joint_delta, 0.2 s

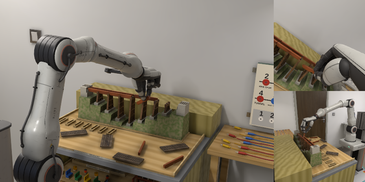R joints 5 8 103 26 15 -37, 759 -8 1058, 36 1 -93, 93 6 36, 0, tips 23 58 176, 32 73 176, 10 78 178, -15 61 80, -31 60 72. Torso joints 428. Base. Camera -714 -717 1597, 85 43 -30, 46 -89 3

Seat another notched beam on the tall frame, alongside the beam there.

R498488516501496502500t497515495i499496498m498490495r500500500l501500500 B500500500
